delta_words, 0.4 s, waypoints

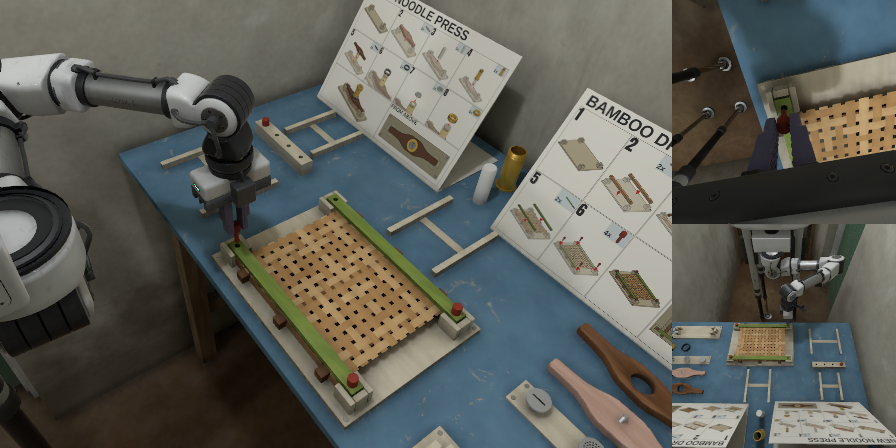R -122 638 625, 0 100 0, 79 0 61, 14. Base. Camera 739, 5 71 70, 100 -7 0

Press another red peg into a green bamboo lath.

R down 4 tipaway 0 close 14 B499500500
